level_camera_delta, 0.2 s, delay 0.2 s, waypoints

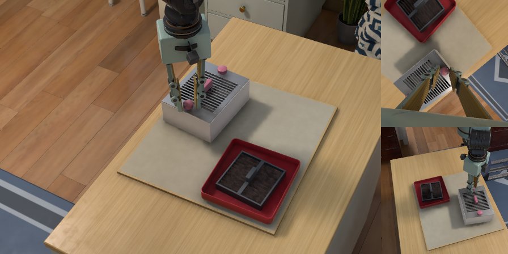R -57 1082 1121, 0 100 0, -99 0 -16, 35. Camera 2001, -3 73 69, 100 5 0

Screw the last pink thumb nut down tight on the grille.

R500500500500422500500
